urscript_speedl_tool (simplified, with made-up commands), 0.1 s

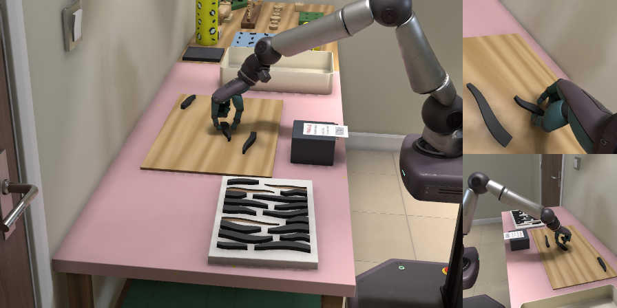R 1 742 1769, 0 100 0, -99 0 -14, 14, tips 15 27 124, 15 67 126, 6 43 74, -10 41 66, -21 39 60. Base. Camera 774, 1 42 91, 100 -2 0

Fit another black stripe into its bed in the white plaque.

speedl(in_tool([-0.002, 0.000, 0.006, 0.00, 0.00, 0.00]), a=5)
rq_move(240)
set_thumb([0.000, 0.000, 0.000])
set_index([0.000, 0.000, 0.000])
set_middle([0.000, 0.000, 0.000])
set_ring([0.000, 0.000, 0.000])
set_little([0.000, 0.000, 0.000])
set_base([0.000, 0.000, 0.00])
